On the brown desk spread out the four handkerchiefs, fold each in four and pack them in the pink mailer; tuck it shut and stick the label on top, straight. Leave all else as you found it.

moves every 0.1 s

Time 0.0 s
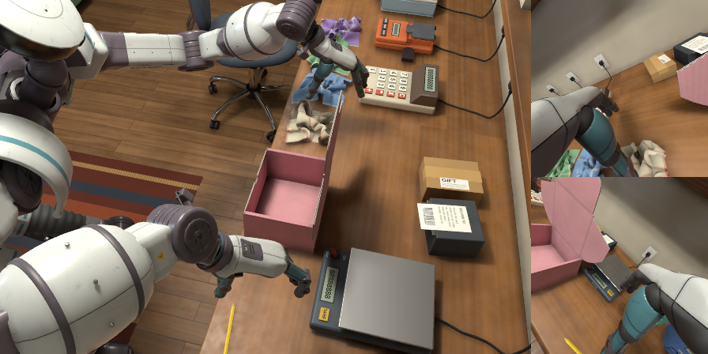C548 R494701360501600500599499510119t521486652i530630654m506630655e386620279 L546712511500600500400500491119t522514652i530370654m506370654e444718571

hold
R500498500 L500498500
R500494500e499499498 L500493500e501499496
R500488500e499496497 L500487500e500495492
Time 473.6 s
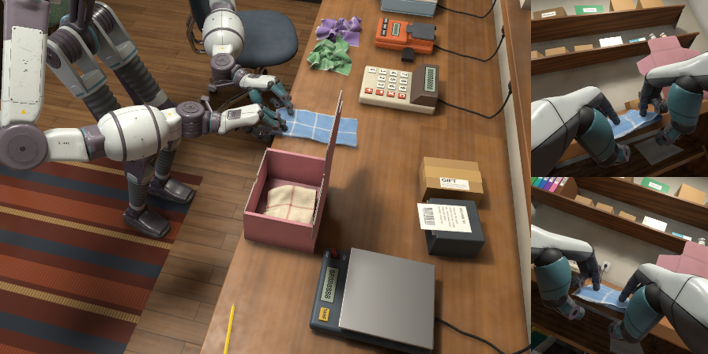C548 R506749514574567507567428482030t521523653i522592655m509554593e349708461 L510750533552563442433572518029t521476653i522407654m509446593e458715683

R500503500
R500500500
hold
hold
hold
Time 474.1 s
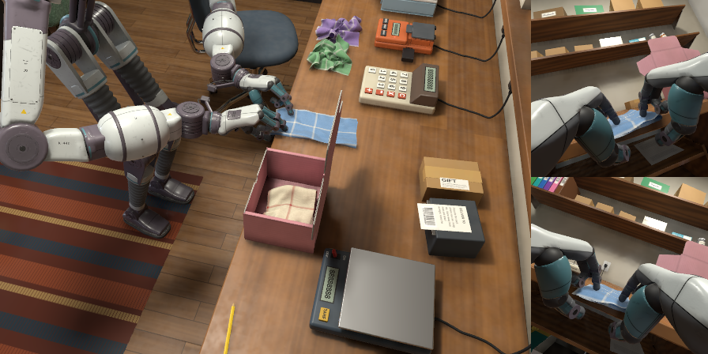C548 R506749514574567507567428482030t521523653i522593655m509554593e349709461 L510750533552563442433572518029t521476653i522407654m509446593e458715683

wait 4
L500501500
L500502500
L500502500
L500500500
Li500501501
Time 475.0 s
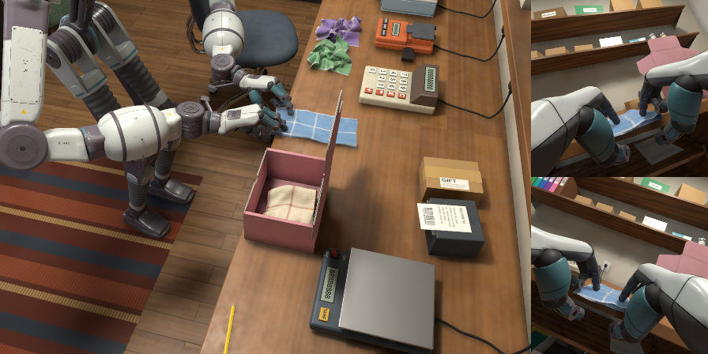C548 R506749514574567507567428482030t521523653i522593655m509554593e349709461 L510751533552563442433572518030t521476653i522406654m509446593e457715683

hold
hold
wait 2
Rt500501500i500499500 Li500503500
Rt500504500i500496500 L500499500t500496500i500506500
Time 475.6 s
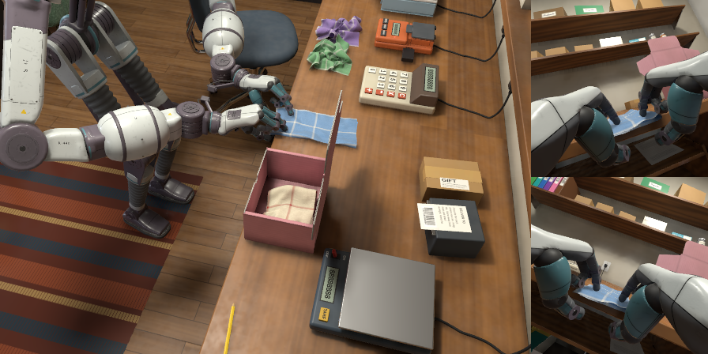C548 R506749514574567507567428482029t521524653i522592655m509554593e349709461 L510751533552563442433572518029t521476653i522407655m509446593e457715683

Rt500505500i500495500 Li501507499
R500499500t500505500i500494500 L500498500t500496500i501508499
R500498500t500504500i501494500 L500498500t500496500i501507500
R500498500t500504500i501493500 L500498500i499500500
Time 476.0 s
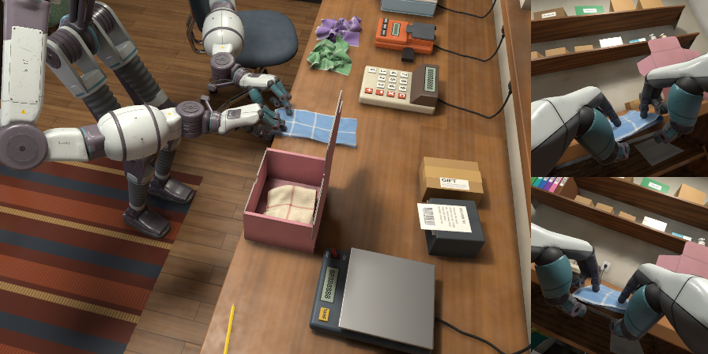C548 R506748514574567507567428482021t521530653i522588655m509554593e349708461 L510750533552563442433572518021t521471653i522413655m509446593e457715683

R500498500t500504500i501493500 L500498500t500496500i499498500
R500498500t500504500i501493500 L499498500t500496500i500498500
R500497500t500504500i501492499 L499497500t500496500i500499500
R500496500t500504500i501492499 L499496500t500496500
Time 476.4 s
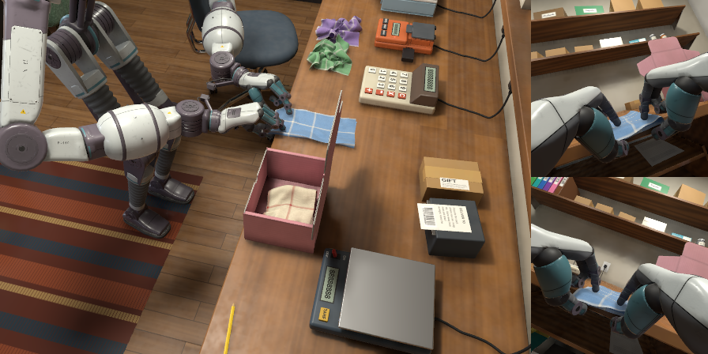C548 R506747514574567507567428482013t522534653i523581655m509554593e349708460 L509749533552563443433572518018t521467653i522411655m509446593e457714683

R499495500t500504500i501492500 L499494500t500496500
R499493501t500504500 L499493500t500497500
R499492501t500504500i501494500 L498492500t500497500
R499491500t500505500i501493500 L498491500t500497500
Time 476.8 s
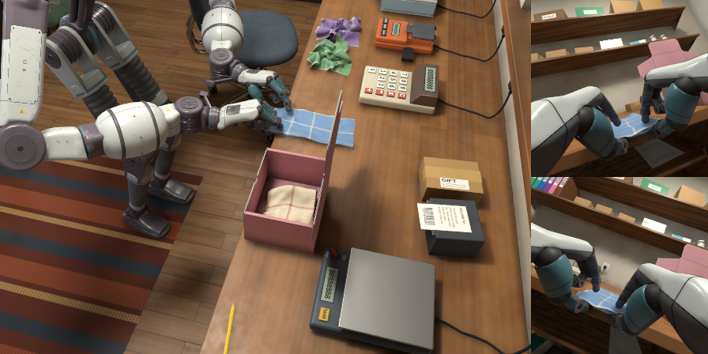C548 R505744514574567507567428482004t522539653i524573655m509554593e349707459 L509746533552563443433572518014t522463653i522411655m509446593e457714684

R500491500t500505500i501494500 L499491500t500497500
R501491500t499505500i500493500 L501491500t500497500
R502492500t499505500i500493499 L502492500t500497500
R502493499t500505500i501493499 L502493499t500497500
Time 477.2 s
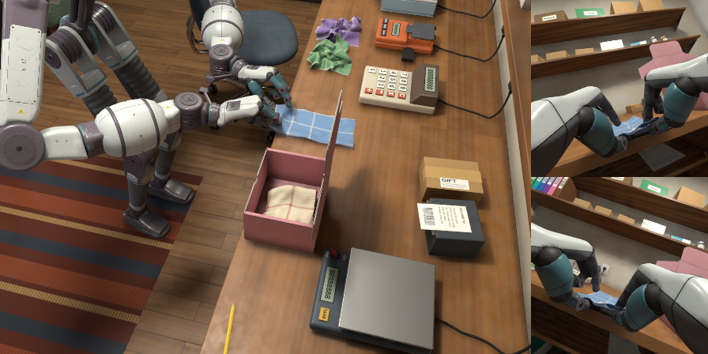C548 R506740514574567507567428482000t521545654i525565655m509554593e349706458 L509742533552563443433572518010t522459653i522411655m509446593e458714684

R502494499t500505500 L502494499t500497500
Rt500506500 Lt500497500
Rt500503499i500499500 Lt500497500
R500500500t501510497i501491497m500500498 L500500500t500497500
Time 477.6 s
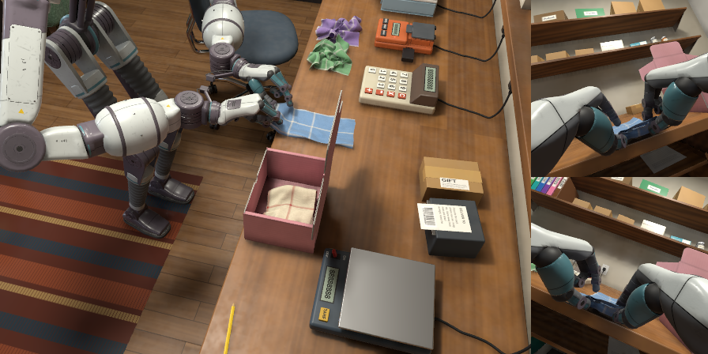C548 R506739514574567508567428482000t521547654i525566655m509554593e350706457 L510741533552563443433572518006t522455653i522411655m509446593e458713684

Rt502516494i503484494m500499496 Lt500497500
Rt502520493i503481493 Lt499497500
Rm500500496 Lt499497500
Rm500500496 Lt500497500
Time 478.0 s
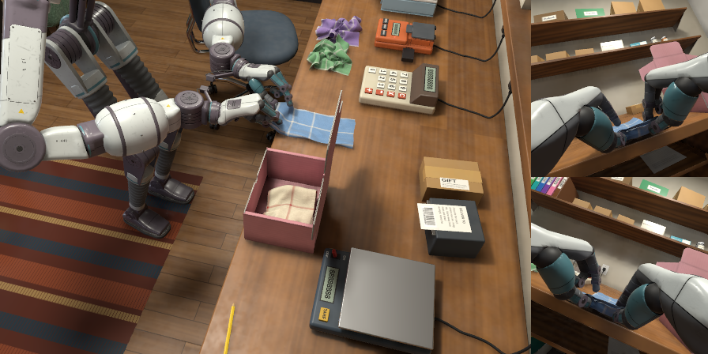C548 R506739514574567507567428482000t521547654i525564655m509554588e350706457 L510741533552563443433572518003t521452653i522411655m509446593e458713684

Rm500500496 Lt500497500
Rm500500496 Lt500497500
Rm500500496 Lt500497500
Rm500500496 Lt500496500
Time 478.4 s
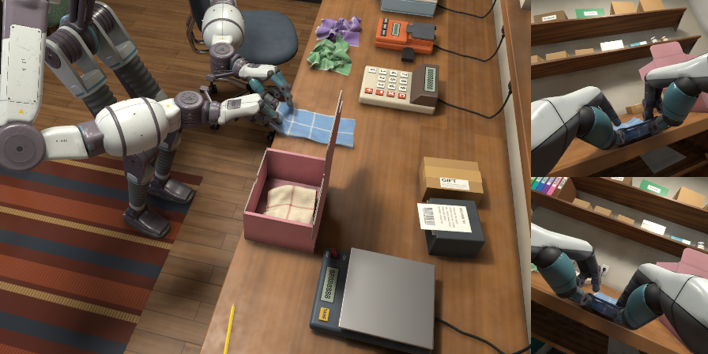C548 R506739514574567507567428482000t521547654i525564655m509554582e350706457 L510741533552563443433572518000t522448653i522411655m509446593e458713684

Rm500500497 Lt500498499i500504499
Rm500501497 Lt500493497i501510498m500500498
Lt499500500i500502500m500500501
Rm500502499 Lt499500501i500502501
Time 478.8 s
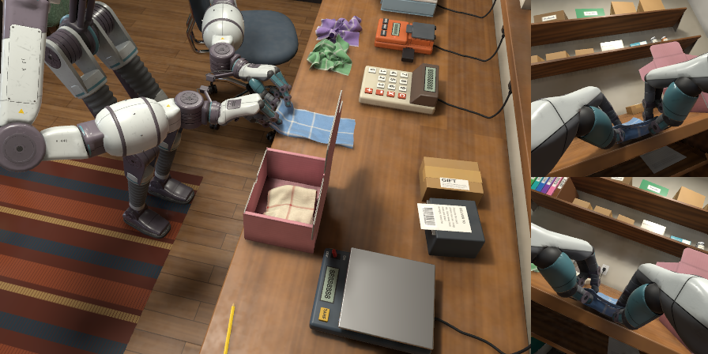C548 R506739514574567507567428482000t521547654i525564655m509555579e350706457 L510741533552563443433572518000t521445652i523416654m509446592e458713684

Li500501501
Li500504500m500499500
Li501505500
Li500505500
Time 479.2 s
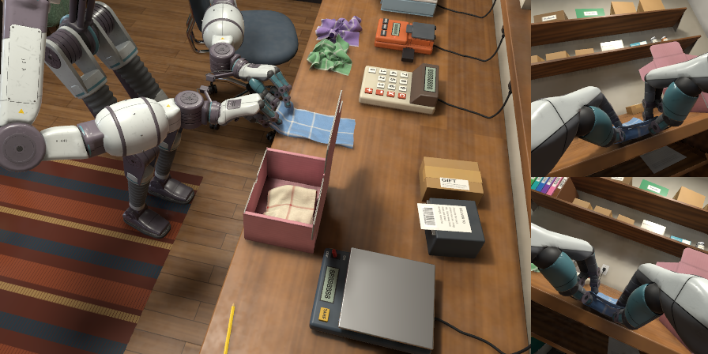C548 R506739514574567507567428482000t521547654i525564655m509556579e350706457 L510741533552563443433572518000t521445653i523420655m509445593e458713684

Li500505500
Li500505500
Li501505500
Li501506500
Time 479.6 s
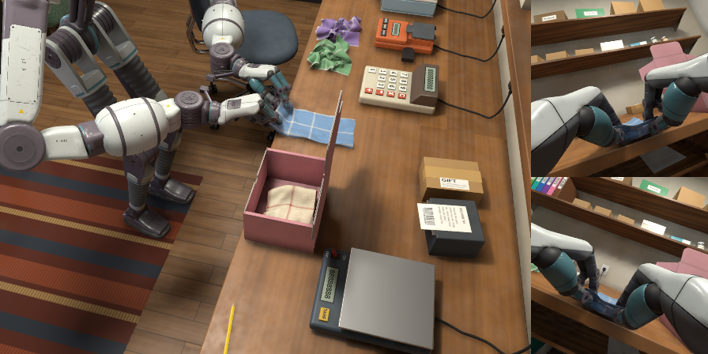C548 R506739514574567507567428482000t521547654i525564655m509556579e350706457 L510741533552563442433572518000t521446653i524425655m509445593e458713684

Lt501500500i501506500
Lt501500500i501507500
Li501508499
Li501509498
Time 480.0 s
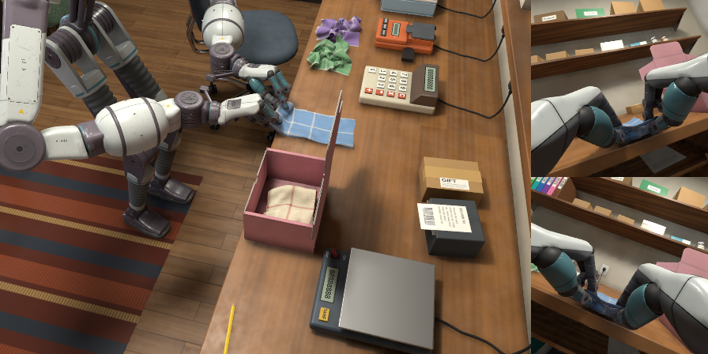C548 R506739514574567507567428482000t521547654i525564655m509556579e350706457 L510741533552563443433572518000t521449654i524430656m509445593e458713684

Lt500494498
Lt501488496i502513496m500500497
Lt502482493i503519493m500501496
Lt502480493i504520493m500500496
Lm500500496
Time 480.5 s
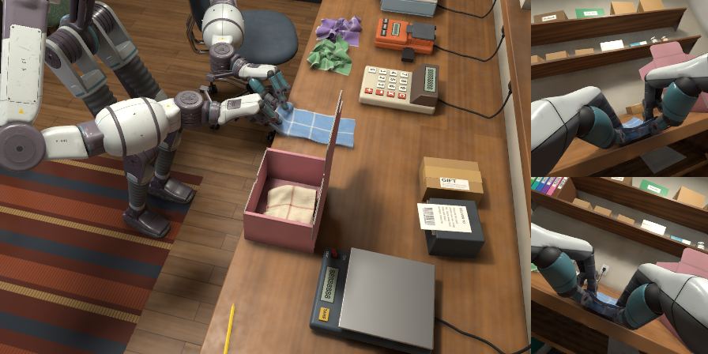C548 R506739514574567507567428482000t521547654i525564655m509556579e350706457 L510741533552563442433572518000t522449654i525431656m509446589e458713684

Lm500500496
Lm500500496
Lm500500496
Lm500500496
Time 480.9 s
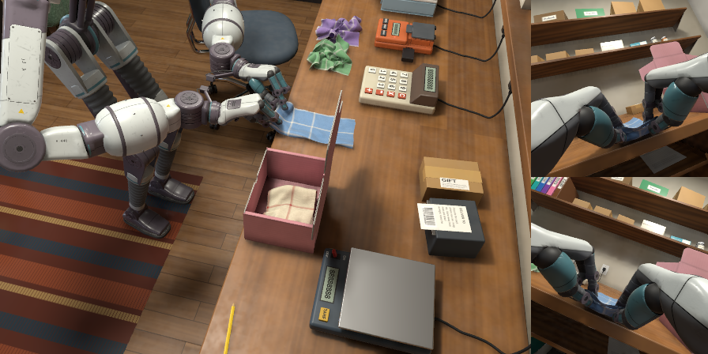C548 R506739514574567507567428482000t521547654i525564655m509556579e350706457 L510741533552563442433572518000t522449654i527431656m509445584e458713684

Lm500500496
L500499500
R501497500e504496495 L501497500500500501500m500499498e505498500
R503493499500500501500e507494492 L502493499m500499498
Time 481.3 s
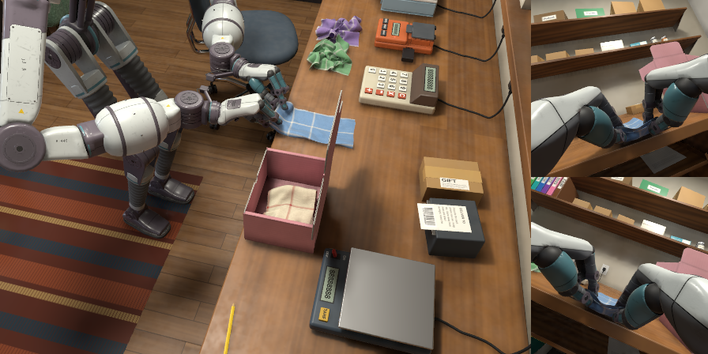C548 R506739514574567507567428482000t521547654i525564655m509556579e350705456 L510740533552563443433572518000t522449654i527431656m509445580e459713684

R507487498501500503500 L505487499501500503500
R509483498502500505500 L508482498501500504500
R513478497501500506500 L512478497501500506500
R516477496501500507500 L515478497502500508500i501520492e520492497
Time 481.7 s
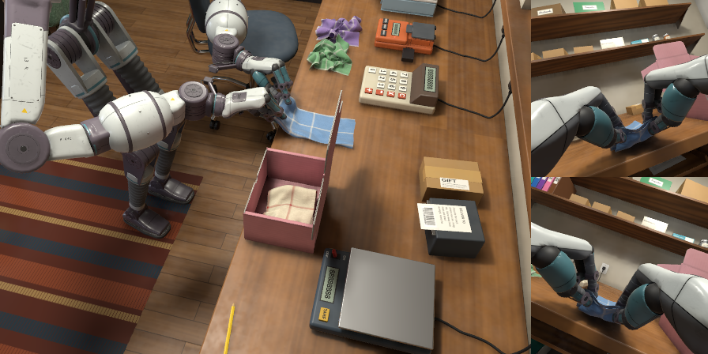C548 R510732513570571508571433481000t521547654i525564655m509556579e356701451 L512734532548567443429568519000t522448654i527431656m509444578e463711684

R519477495502500509500 L518477496502500509500e526490495
R520478494503500511500 L520478495502500510500e528489493
R522480494503500511500 L522480494503500511500e528488491
R523482493503500512500 L523482494503500512500e529486490
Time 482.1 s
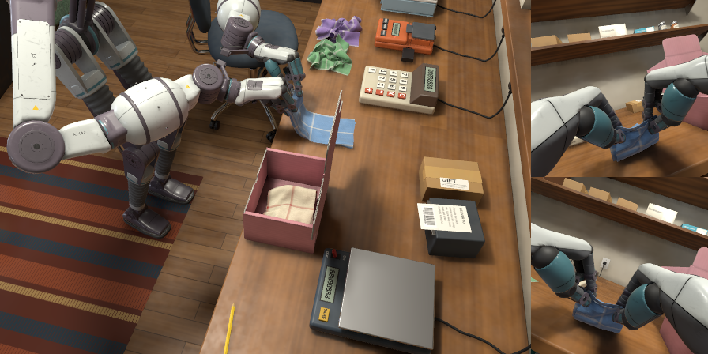C548 R518723511559580511580444479000t521547654i525565655m509556579e371693442 L520725530538575446420556521000t520448654i524430656m509444578e474707681

R524485493503500513500 L524485495503500513500e530485490
R525487493503500513500 L525487495504500513500e530484489
R526489493503500514500i503481493 L526489494504500513500e530483488
R527491493504500514500 L527491493503500514500e529483487
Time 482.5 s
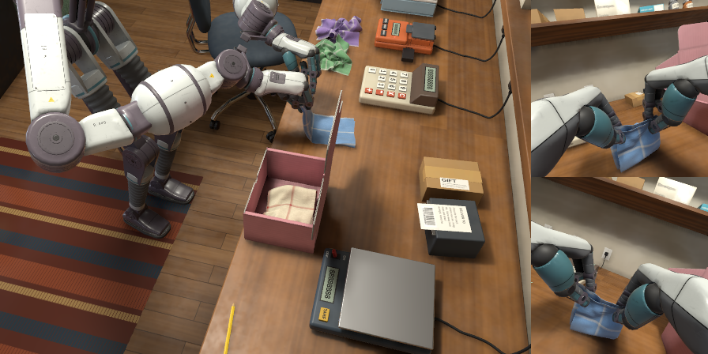C548 R527718508543589515589461477000t521547654i525564655m509556579e387684436 L530720527524583450411539524000t519449654i524431656m509444578e486700676

R527497493504500514500 L528497494503500514500e526484487
R528502493503500514500t502521493 L528502494504500514500e524485486
R529505493503500514500 L528506493504500513500e522487485
R528510493503500513500 L527509494503500513500e519488485
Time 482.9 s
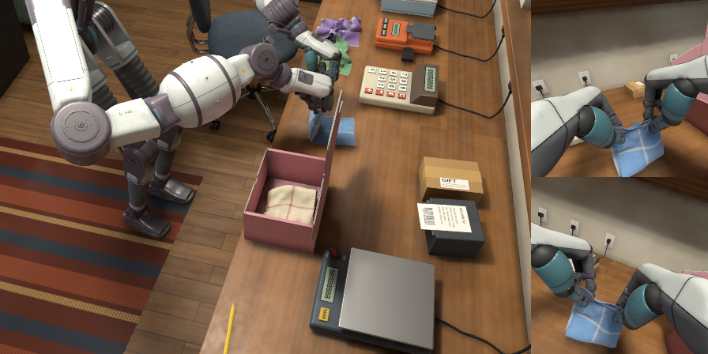C548 R538719506524595520595481475000t521546654i525564655m509556579e403676436 L541720524506589455405520525000t519449654i524431656m509444578e496694670

R526513493503500513500 L526512494503500513500
R524514493503501513500 L524513494503500513500
R521517494503501512500 L522518495503500513500
R519520494503500511500 L520521496503500512500
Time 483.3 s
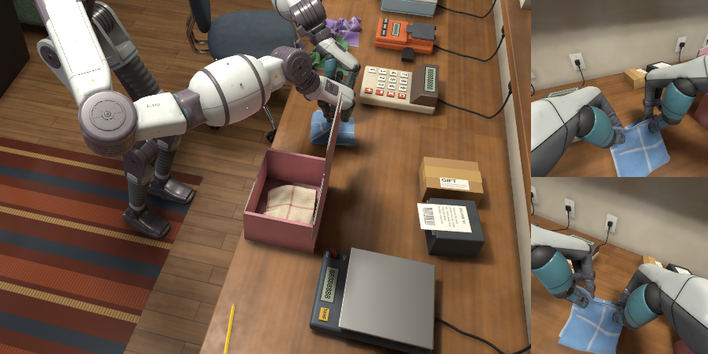C548 R548725503506597525597500474000t521546654i525564655m509556579e417673440 L550727522489591459403500526000t519449654i524431656m509444578e502691664

R518522495503500510500e524497511 L518522496502500510500
R516522496502500508500e521498511 L515521496502500507500
R512522497501500506500 L513521498502499505500
R509518498500500504500 L510518498501499504500
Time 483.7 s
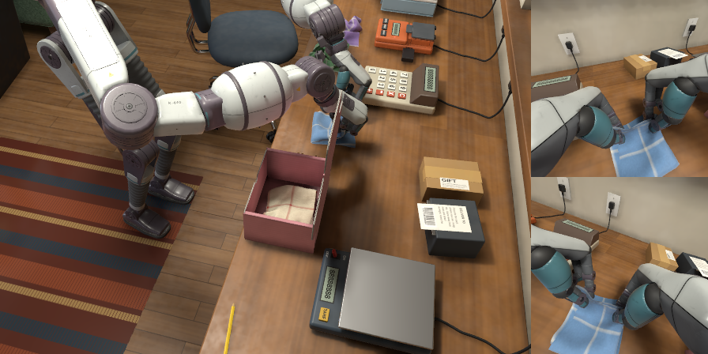C548 R554735502494596529596513475000t521546654i525564655m509556579e426673444 L557736520478590462404487526000t519449654i524431656m509444578e505691658

R506513498 L506513499
R503508498500501501500 L503508500500500501500
Le502497500
R500501500500500500500 L500501500
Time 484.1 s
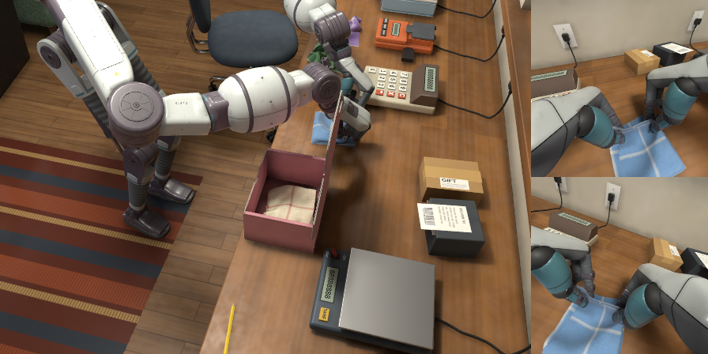C548 R556739501492595529595516475000t521546654i525564655m509556579e428674447 L558740520475589463405484525000t519449654i524431656m509444578e505691656

hold
hold
hold
hold
R502500500t502518494i503484494m500499501 L502500500t504483494i503516494m500500502
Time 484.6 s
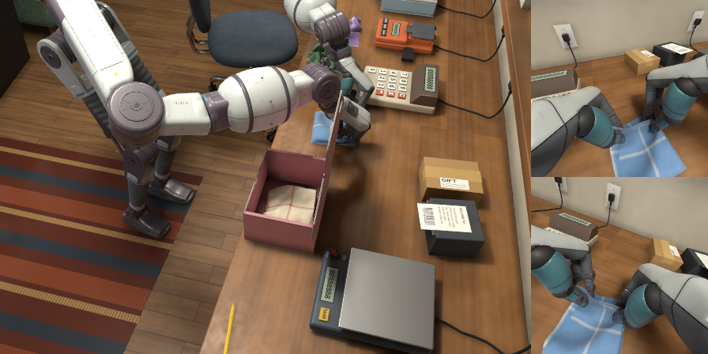C548 R556739501492595529596516475000t521546654i525564655m509556579e428674447 L558740520476589462404485525000t519449654i524431656m509444578e505691656

R503500499500500499500t501513496i501491497m500499506 L504501499t503490497i502511497m500501507
R506501499499500498500t501504499i500502500m500498510 L506501499500500498500t502502499i500501499m500499509
R507501498499500497500t501498499i499508500m500500507 L507500498500500497500t502508499i499495499m500501511
R507500498499500496500t501494499i498518501m500500507 L508500498499500496500t503512499i498490499m500501508
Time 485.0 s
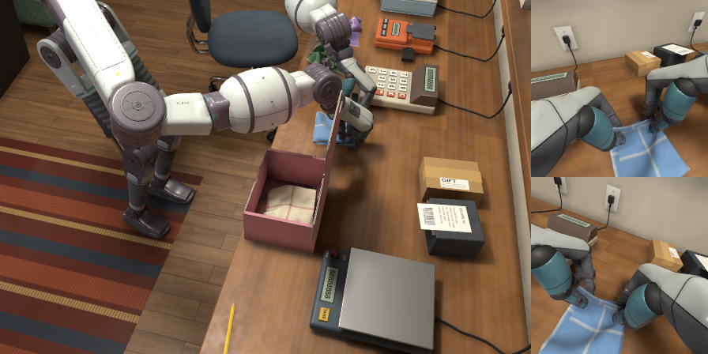C548 R558739501494596528596513475000t521546654i525566656m509554588e429674447 L561740519478590462404487525000t520452653i525431655m509445588e505691655

R507499497499500495500t500502499i499505499m500500505 L508500498499500496500t502502499i500499500
R507499498499500495500t500501500 L507500499499500495500t501500500i500500501
R507498499499500495500t500498500i500499499 L506497498498500494500t500502500i500498500
R506496499499500495500t500492500i499505500 L505496499498500495500t500508500i499492499
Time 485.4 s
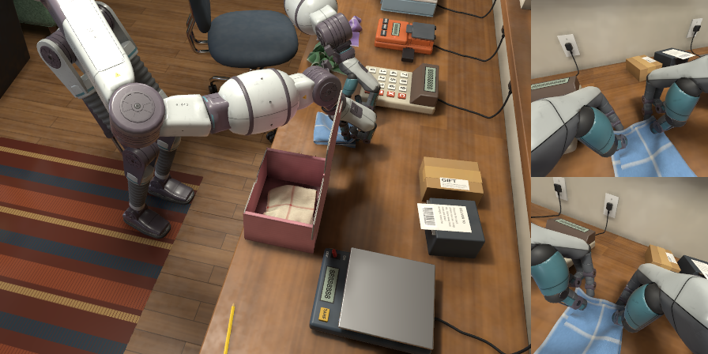C548 R561739499501596527597506475000t521545653i524573655m509554593e428675448 L564740518484590461404494526000t522457653i524427655m509446593e505692655

R503495499499500495500t500489500i499509500 L503495499499500496500t500510500i499490499
R502494499499500496500t500489500i499510500 L502494500499500497500t500509500i499491500
R501493500499500497500 L501493499499500497500
R501491500499500497500 L501491500499500497500
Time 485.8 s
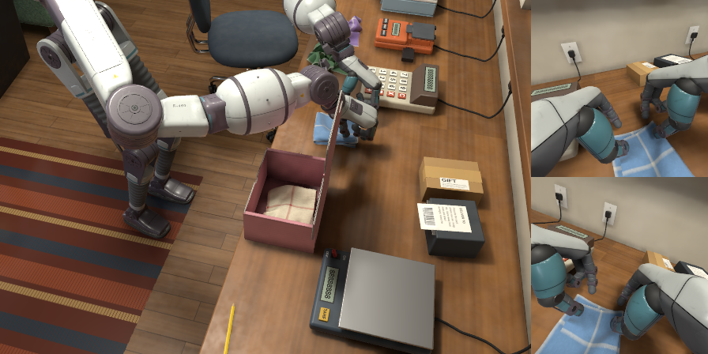C548 R563736499506597525597500475016t521532653i523584655m509554593e427676447 L565737518488591459403499526017t522468653i523416655m509446593e504692656

R500491501499500497500e498496496 L501490500499500497500
R500493501 L501492500500500497500
R500494500500500499500 L500494500
R500497499500500499500
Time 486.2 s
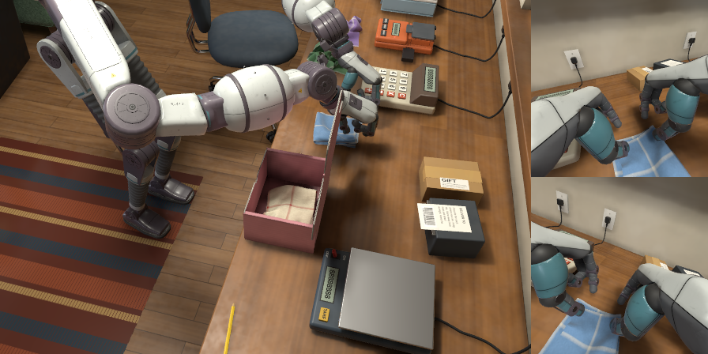C548 R563733499509597524597497475018t521531653i523585655m509554593e426675446 L566734518492591459403503526018t522469653i523415655m509446593e504692657

hold
hold
hold
R499499501t500497500i499504500 L500496503500501499500t500504500i499496500
R498498501t500495500i499506500 L500492506501503499500t500505500i499494500
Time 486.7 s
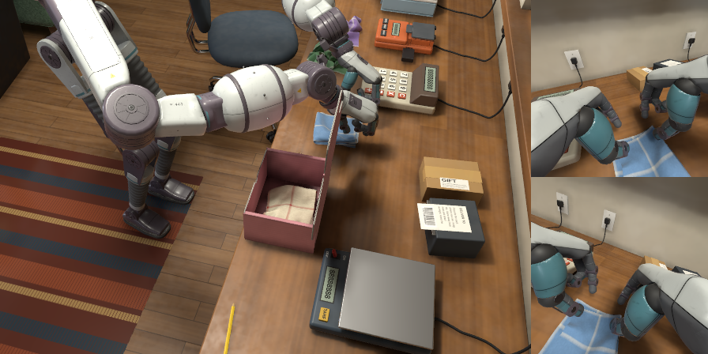C548 R563732499510597524597496475019t521530653i523586655m509554593e426675446 L566733518492591459404504527019t522470653i523414655m509446593e504691657

R497496502499500501500 L501486512502507499500
R495495503498501502500 L501481517503510498500e511478520
R493494504497501502500 L501477522503513497500e512472526
R492495505497500502500t500498500i500501500 L500478525504515497500t500502500i500499500
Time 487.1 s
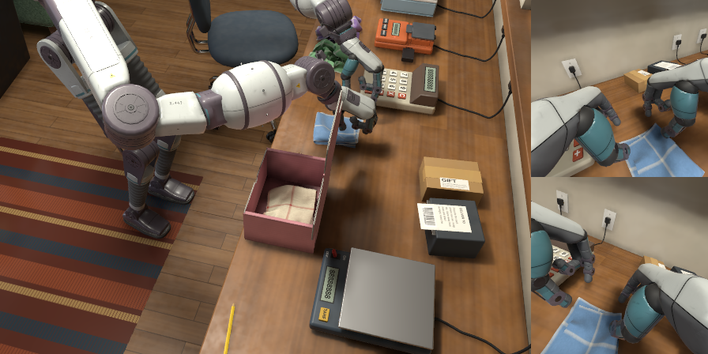C548 R561730500508597522596498474025t521526653i522591655m509554593e426674445 L566726525490593464408506539025t521474653i522409655m509446593e508683665

R491495506498500502500t500497500i500502500 L501480528504515497500
R490498506498500503500 L500483529503516497500
R489499507498500503500 L500487530502516497500
R490499508498499503500 L501487530502516497500
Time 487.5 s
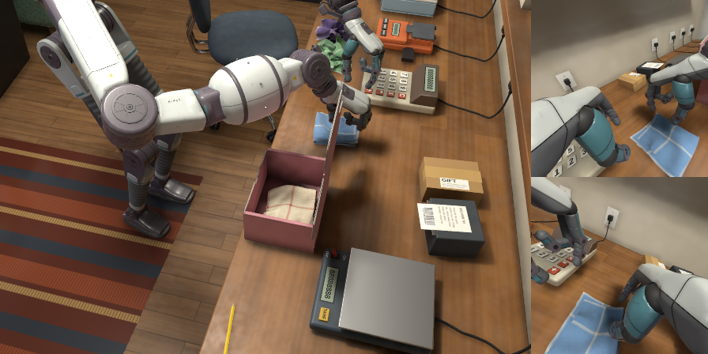C548 R556729503505598519597500474029t521524653i522592655m509554593e425674444 L566719537488595471420508559027t521475653i522409655m509446593e510672677

R489499508499499504500 L501488531502516496500
R489499508499500504500 L500489531502516496500
R488499508499500503500e501497498 L500492532503516496500
R488499509499500503500e501497498 L501494531503516497500
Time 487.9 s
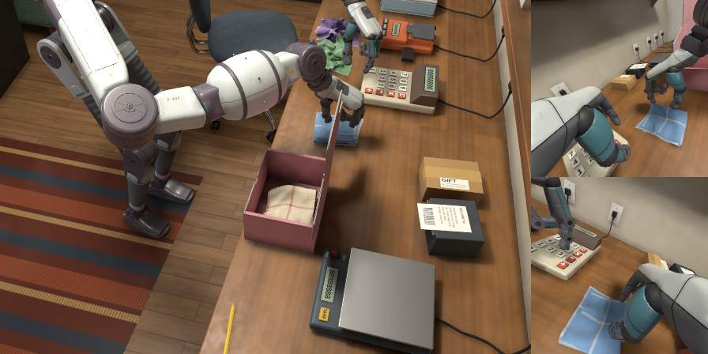C548 R551729506500599517597504474029t521524653i522592655m509554593e425673444 L567715551489597477436511576027t521475653i522409655m509446593e509663688

R488500508498500503500e501498499 L501496531502516497500
R488501509498500503500e501499501 L502497531501515496500
R487502510498500503500 L502500532501515496500
R487503510498500504500 L502503532501516497500
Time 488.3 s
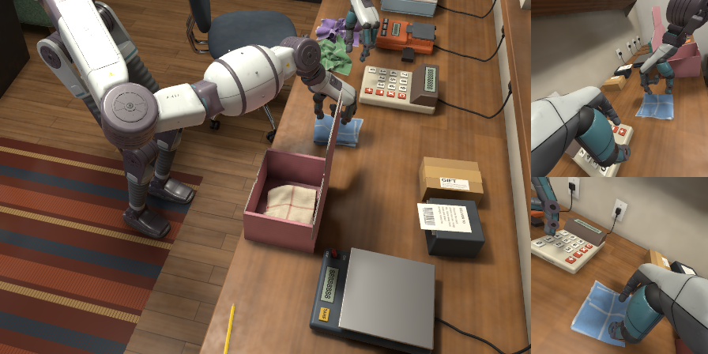C548 R546729510497599514596507474029t521524653i522592655m509554593e425672444 L567714564490598481455512588027t521475653i522409655m509446593e506657697

R486506510498499504500 L502505531500516497500
R488507509498499503500 L503506530500516497500
R489510508498500503500 L503507530500516496500
R492511506498500503500 L502508529500516496500
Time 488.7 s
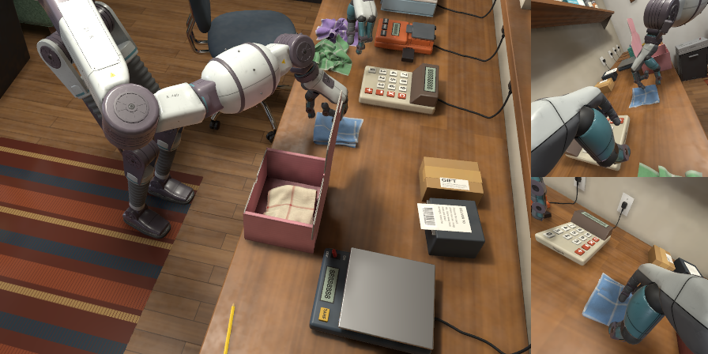C548 R541732513492599511596511474029t521524653i522592655m509554593e425674445 L569716577492598483478515596027t521475653i522409655m509446593e503655702

R495514504 L502511527501514497500e496498505
R496516502 L502511522501512497500e499499502
R497514500 L502509515501509498500
R498510500 L501507509501505499500
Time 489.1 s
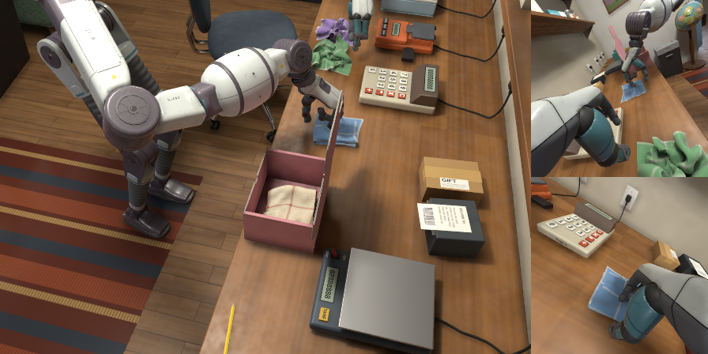C548 R539738515490599510596512474029t521524653i522592655m509554593e425677446 L570720587494599485496515599027t521475653i522409655m509446593e501655704

R500504500 L501503504500502500500
hold
hold
hold
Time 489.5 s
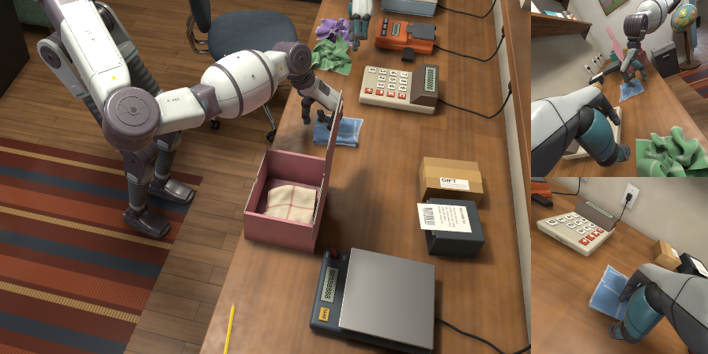C548 R539739515490599510596512474029t521524653i522592655m509554593e425677446 L570721588493599485497515599027t521475653i522409655m509446593e501656703

hold
R500501500
R500502500
R500503500
R500503500
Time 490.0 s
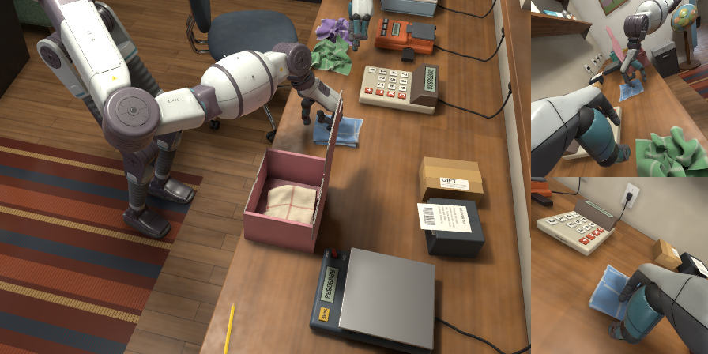C548 R539740515490599510596512474029t521524653i522592655m509554593e425677447 L570721588493599485497515599027t521475653i522409655m509446593e501656703

R500503500
R500503500
R500500500
hold
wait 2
